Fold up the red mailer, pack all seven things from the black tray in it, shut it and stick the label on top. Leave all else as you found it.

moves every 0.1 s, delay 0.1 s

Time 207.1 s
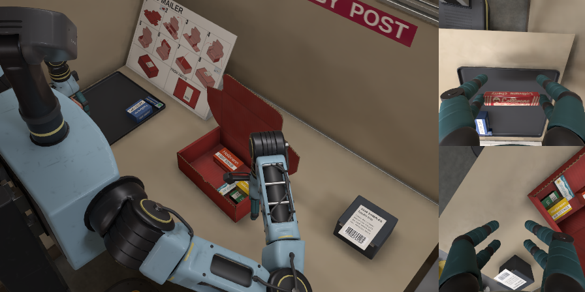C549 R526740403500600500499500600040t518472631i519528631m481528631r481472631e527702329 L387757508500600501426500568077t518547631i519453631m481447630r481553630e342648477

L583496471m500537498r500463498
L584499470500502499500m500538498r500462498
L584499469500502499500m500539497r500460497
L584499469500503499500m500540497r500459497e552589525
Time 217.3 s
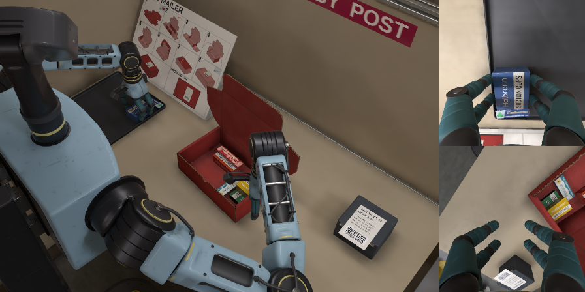C549 R526740404500600500499500600040t518472631i519528631m481528631r481472631e527702329 L434773523500600500428500569052t518533631i519465631m481466631r481535632e367697492

Lt500497499i500505499m500505499r500495499
Lt500492499i500514498m500513498r500487498
Lt500486497i500522495m500520495r500480495
Lt500486497i500522495m500521495r500479495
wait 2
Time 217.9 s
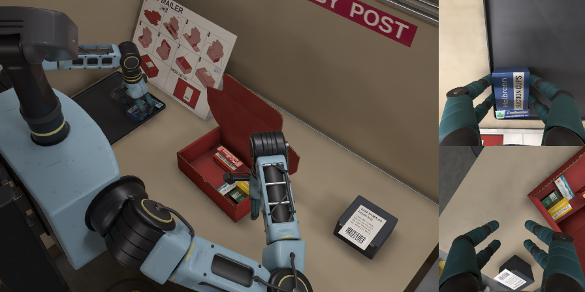C549 R526740404500600500499500600040t518472631i519528631m481528631r481472631e527702329 L434773523500600500428500569049t519531630i519467631m481468631r481533631e367697492

L499489499
L500477497
L506453492
L515438482
L531443466500501500500
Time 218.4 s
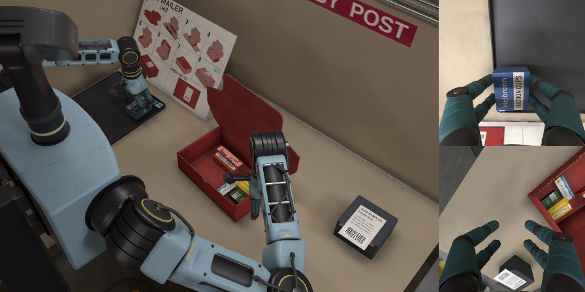C549 R526740404500600500499500600040t518472631i519528631m481528631r481472631e527702329 L434766522500600500428500569049t519531630i519467631m481468631r481533631e366694493

L546463450500502500500e527509507
L557483439500503500500
L562494434499503500500
L563498431499503500500
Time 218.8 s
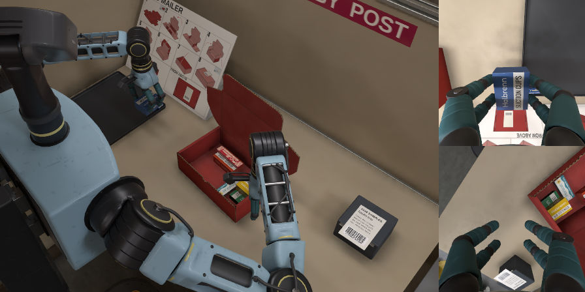C549 R526740404500600500499500600040t518472631i519528631m481528631r481472631e527702329 L448751508500600501429500570048t519531630i519467631m481468631r481533631e373695495

L563499430499504500500
L562498430500504500500
L562499431500504499500
L562499432500503499500
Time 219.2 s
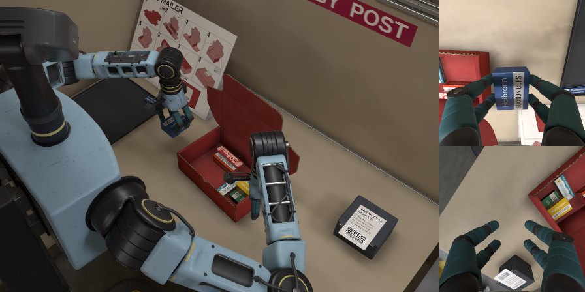C549 R526740404500600500499500600040t518472631i519528631m481528631r481472631e527702329 L471751483499600500432499573048t519531630i519467631m481468631r481533631e396706492

L559499435500503499500
L545501450
L527506468
L511521486
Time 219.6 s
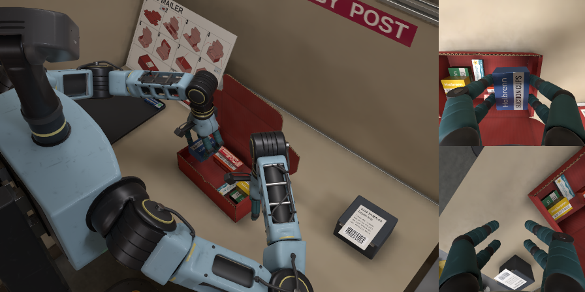C549 R526740403500600500499500600040t518472631i519528631m481528631r481472631e527702329 L491751460498600500435499576048t519531630i519467631m481468631r481533631e420709482

L502536496
L499546500
L498547501
L498539501
